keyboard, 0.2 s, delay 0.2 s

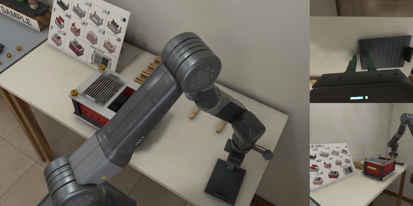R 295 963 500, -1 100 0, -46 0 -89, 28. Base. Camera 984, 1 78 63, 100 -2 0

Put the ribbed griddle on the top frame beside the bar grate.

> x28
